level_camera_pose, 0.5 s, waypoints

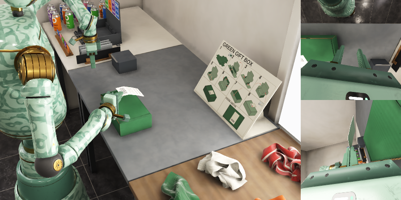R -137 921 1313, 32 7 94, -3 100 -6, 0. L -281 883 1524, 0 100 -1, -21 1 98, 40. Base. Camera 1903, 0 59 81, 100 1 0
R466730578532507594497600494000 L430721631500600499479501598040 B500500500

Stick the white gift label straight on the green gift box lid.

R464740575532507595498600494000 L452725614500600499467501594040
